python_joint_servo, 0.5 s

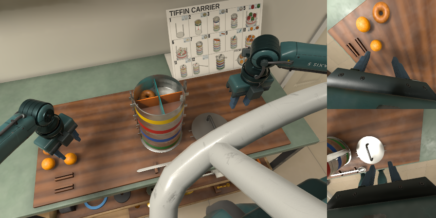R joints 105 59 -104 114 -83 86 60, 415 -254 194, 1 0 -100, -11 -99 0, 36. L joints 97 50 -113 87 96 -72 -103, 508 300 99, 0 0 -100, 66 -75 0, 62. Torso joints 454. Base. Camera 129 99 748, 52 -18 -83, -35 -94 -2
right.servo_j([1.840, 1.029, -1.820, 1.993, -1.456, 1.497, 1.052])
right.gripper.move(0.036)
left.servo_j([1.686, 0.864, -1.970, 1.521, 1.671, -1.265, -1.795])
left.gripper.move(0.062)
torso.move(0.454)
base.move(0.000, 0.000, 0.000)

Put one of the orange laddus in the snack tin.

left.servo_j([1.635, 0.901, -1.975, 1.487, 1.650, -1.222, -1.847])
